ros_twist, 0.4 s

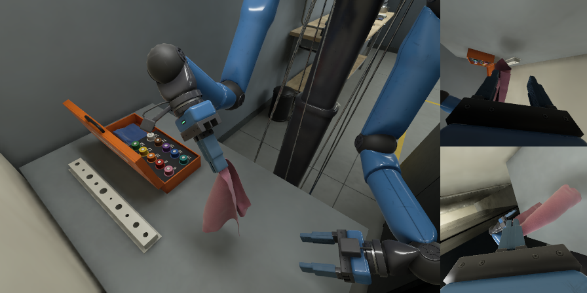R 543 -12 375, 12 72 -68, -12 -67 -73, 2. L 476 217 171, 33 -80 -50, 92 38 0, 61. Base. Camera 774 164 701, -58 -44 -69, -63 77 4

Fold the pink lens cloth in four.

right_twist: {linear: {x: 0.002, y: -0.002, z: -0.003}, angular: {x: 0.01, y: -0.02, z: 0.10}}
right_gripper: {position: 0.000}
left_twist: {linear: {x: 0.000, y: 0.000, z: 0.000}, angular: {x: 0.00, y: 0.00, z: 0.00}}
left_gripper: {position: 0.061}
cmd_vel: {linear: {x: 0.000, y: 0.000}, angular: {z: 0.000}}
